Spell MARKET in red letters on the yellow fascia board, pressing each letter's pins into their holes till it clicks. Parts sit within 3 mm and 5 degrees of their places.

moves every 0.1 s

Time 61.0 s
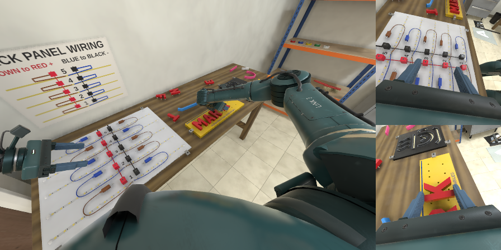C545 R551612400560560553566501425066e571546329 L408598310564560548560500420077e370561209 E480546

hold
hold
R499504500500500501500
R498508499
R498508499
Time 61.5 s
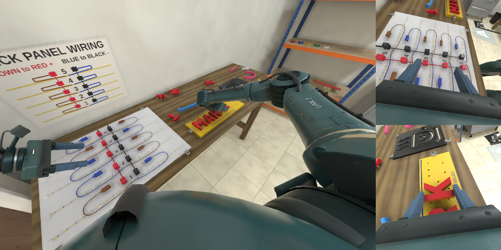C545 R550614399559561553566501425066e571547329 L408598310564560548560500420077e370561209 E480546

R499505500
R500504500
R500505500
R500506500
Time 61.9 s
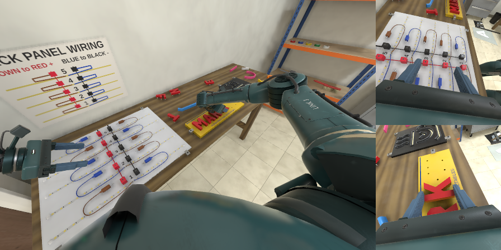C545 R550616399559561553566501425066e570548329 L408598310564560548560500420077e370561209 E480546

R500505500
R500505500
hold
hold
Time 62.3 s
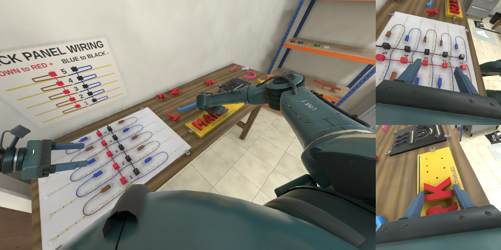C545 R550618399559561553567501425066e570549329 L408598310564560548560500420077e370561209 E480546

hold
hold
R500505501500500501500
R501510501499500502500
R501513502498500503500
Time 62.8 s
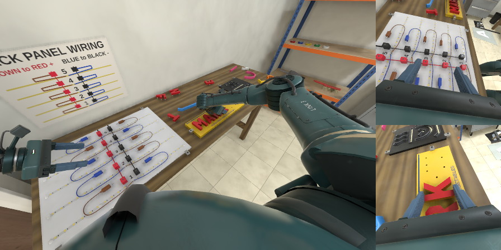C545 R550619400559561553566501425066e570550330 L409598311564560548560500420077e370561209 E480546

R502516502497500503500
hold
R502516502
R502515502498499503500
hold
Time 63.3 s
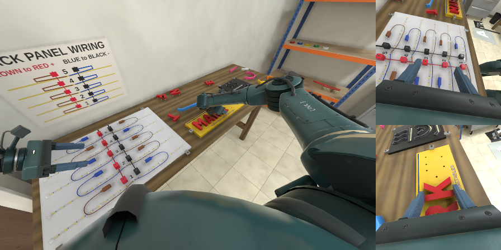C545 R550619400558562552566501425066e570550330 L409598311564560548560500420077e370562210 E480546

hold
R501508501499500502500
R500502501500500501500
R499499500
R499497501
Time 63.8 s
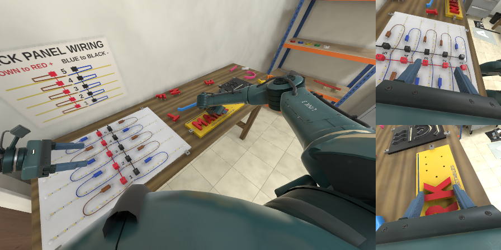C545 R550619399558562552566501425066e570549329 L408598310564560548560500420077e370561209 E480546

R499496501
hold
R499496501501500500500
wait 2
R499498500
R499500500
hold
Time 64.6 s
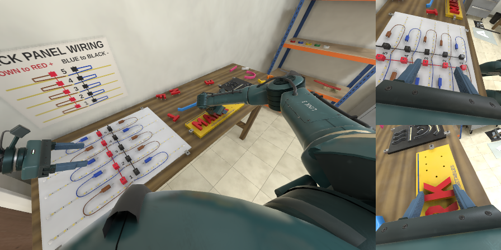C545 R550619399558563552566501425066e570550329 L408598310564560548560500420077e370561209 E480546

R499500501501500500511
hold
hold
R501501499
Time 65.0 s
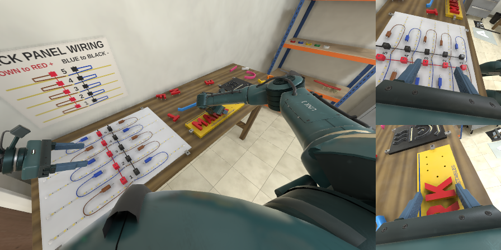C545 R550619400558562553566502425077e570550329 L408598310564560548560500420077e370561209 E480546

hold
hold
hold
R500489500
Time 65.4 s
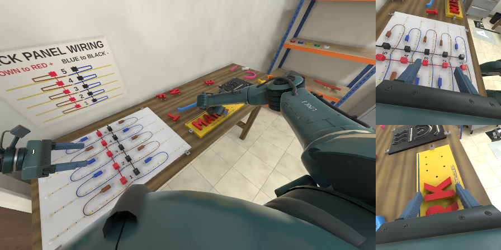C545 R550619399558562553566502425077e570550329 L408598310564560548560500420077e370561209 E480546

R498478499
R489470497500499500500
R478471494499497500503e495484503
R464478491500496499500e483487505
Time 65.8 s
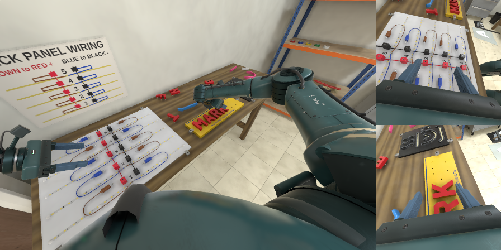C545 R543607398556562554568502427080e571544330 L408598310564560548560500420077e370561209 E480546

R453487487500496499500
R449495485500496499500
R448499485500495499500
R448502486500495499500
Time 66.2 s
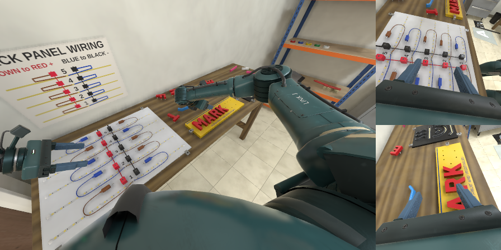C545 R521605391553561558573501432080e558543332 L408598310564560548560500420077e370561209 E480546

R448503486500496500500
R447503485500496500500e459503498
R448504485500495500500
R448504486501495499500
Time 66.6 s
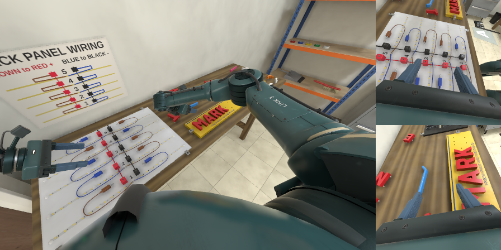C545 R499606385550561561578500437080e541546331 L408599310564560548560500420077e370561209 E480546

R448504486501495499500
R449503486500496500500
R452504486500496500500
R461503489500496500500
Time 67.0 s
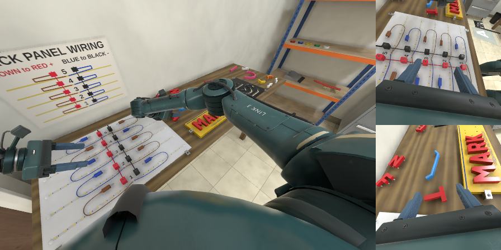C545 R478608379547561564581500442080e523550326 L409599310564560548560500420077e370562209 E480546

R471502492500497500500
R485501496
hold
hold
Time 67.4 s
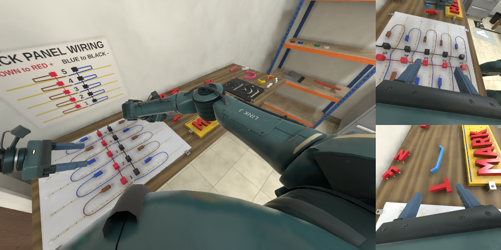C545 R472608378546561565582500443080e516552322 L408598310564560548560500420077e370562209 E480546

hold
hold
R506506509501499500500
R512512518501498500500
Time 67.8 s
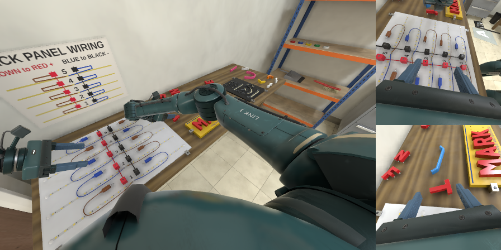C545 R474610380545560566583500444080e517552323 L409599310564560548560500420077e370562209 E480546

R515517521500497500500
R513516518500497500500
R509515513
R505515508
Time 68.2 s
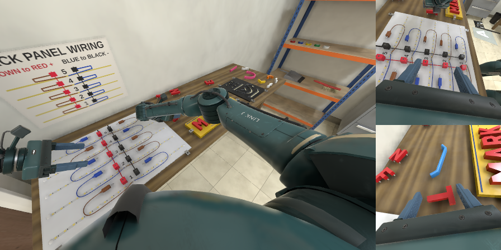C545 R479617387543560567584500446080e520556323 L408599310564560548560500420077e370562209 E480546

R501514503
R500512500
R500508499e498501498
hold
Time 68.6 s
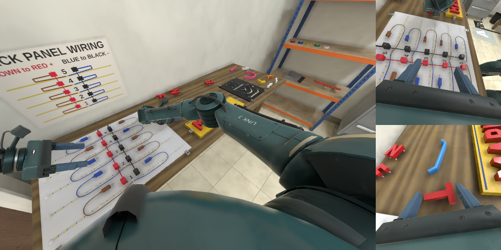C545 R479621387543560568584500446080e518559322 L408599310564560548560500420077e370562209 E480546

hold
hold
R500500500500500500460
R500500500500500500460
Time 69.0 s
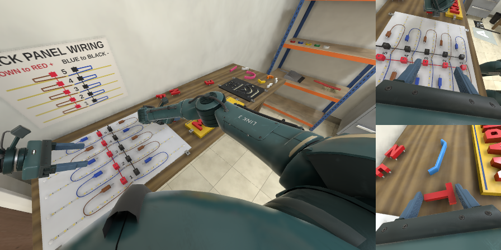C545 R479621387543560568584500446071e518558322 L408599310564560548560500420077e370562209 E480546

R500500500500500500460
R500500500500500500460
R500500500500500500490
R500500500500500500490
R500500500500500500490
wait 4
R500491500
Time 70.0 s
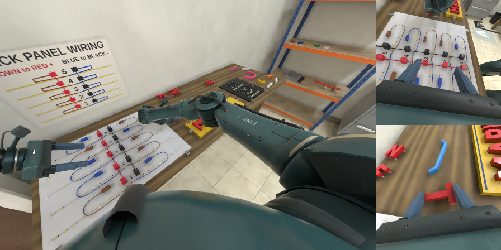C545 R479621387543560568584500446066e518558322 L408599310564560548560500420077e370562209 E480546

R500482500
R500475501
R500474500
R500476500
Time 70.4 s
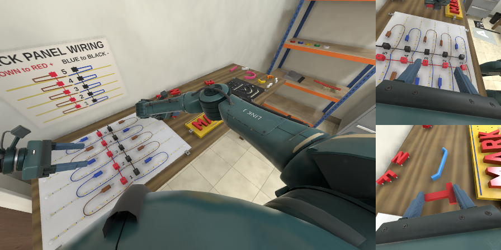C545 R479612387543560568584500446066e521552325 L408599310564560548560500420077e370562209 E480546

R500481500
R500489500
hold
hold
hold
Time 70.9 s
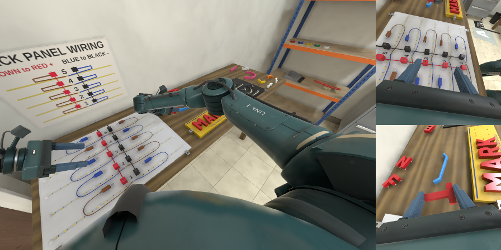C545 R479607387543560568584500446066e522550326 L408599310564560548560500420077e370562209 E480546

B501499500
B501496500
B502493500
B503491500
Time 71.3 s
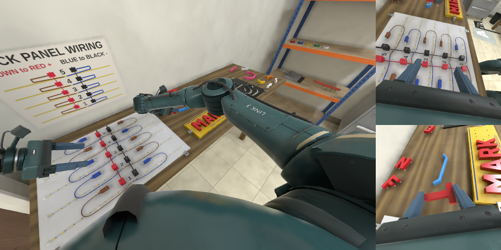C545 R479607387543560568584500446066e522550325 L408599310564560548560500420077e370562209 E480546

B505489500
R500500501 B506486500
B507484500
B507482500
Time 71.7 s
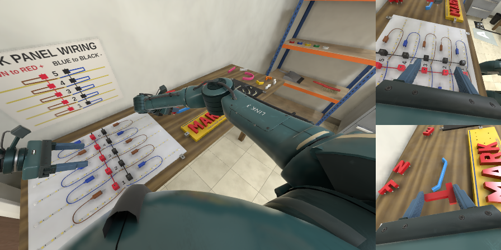C545 R479607388543560568584500446066e521550325 L408599310564560548560500420077e369562208 E480546

B508479501
B509477501
B510475500
B511473500
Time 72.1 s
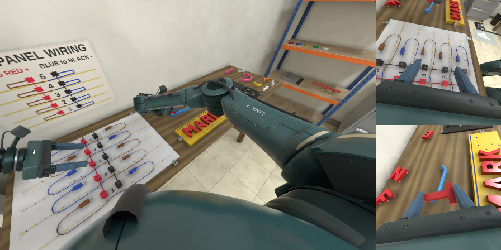C545 R479607388543560568584500446066e521550324 L408599310564560548560500420077e369562208 E480546

B511471500
B512469500
B513468500
B514466501
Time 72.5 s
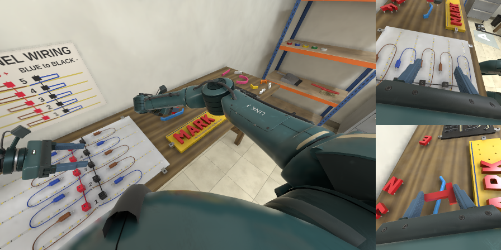C545 R479607388543560568584500446066e521550324 L408599310564560548560500420077e369562208 E480546

B514465501
B514464500
B515462500
B515461500
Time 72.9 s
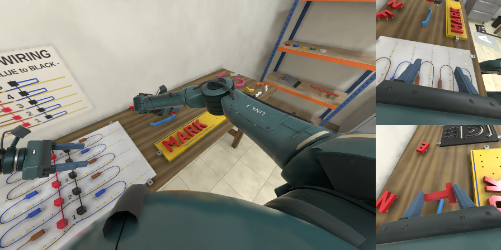C545 R479607388543560568584500446066e521550324 L408599310564560548560500420077e368562207 E480546

B515461501
B516460501
B516460500
B516459500
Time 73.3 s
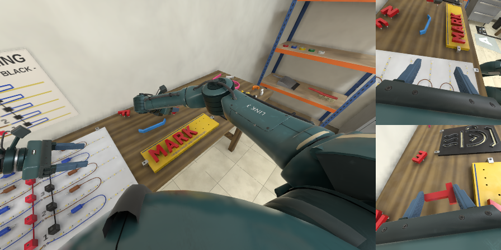C545 R479607388543560568584500446066e521550324 L409599310564560548560500420077e368562207 E480546

B516459500
B516459501
B516460501
B516460500
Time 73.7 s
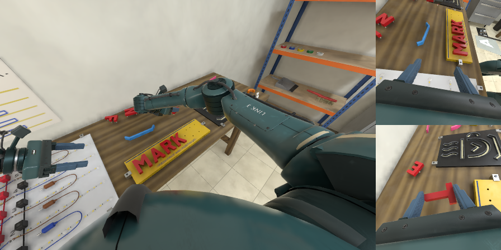C545 R479607388543560568584500446066e521550324 L409599310564560548560500420077e368562207 E480546

B516460500
B516460500
B515462501
B514463501
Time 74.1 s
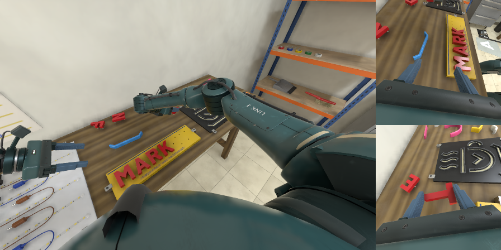C545 R479607387543560568584500446066e521550324 L408599310564560548560500420077e368562207 E480546

B514464500
B514465500
B514466500
B513468501
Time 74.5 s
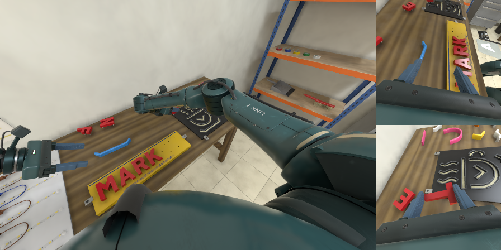C545 R479607388543560568584500446066e521550324 L408599310564560548560500420077e369562207 E480546

B512470500
B511472500
B510474500
B510476501
